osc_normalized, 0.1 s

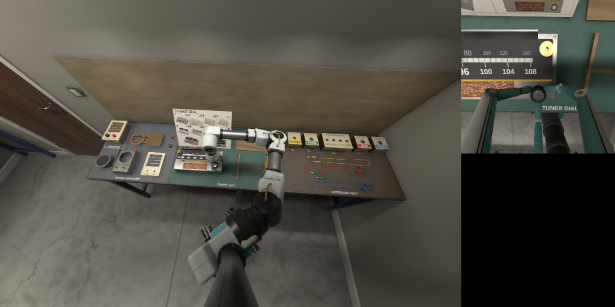R 440 -192 99, 0 0 -100, -93 -38 0, 28, tips 0 -19 198, 17 10 199, -18 11 199. Base. Head -35 62. Camera 34 -46 1080, 38 -26 -89, -57 -82 0

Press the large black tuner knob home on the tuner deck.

[0.001, 0.000, -0.020, 0.000, 0.000, 0.000, 0.86, 0.000, 0.000, 0.000, -0.007, 0.000, -0.007, 0.007, 0.000, 0.000, 0.000, 0.000, 0.000, 0.000, 0.000]
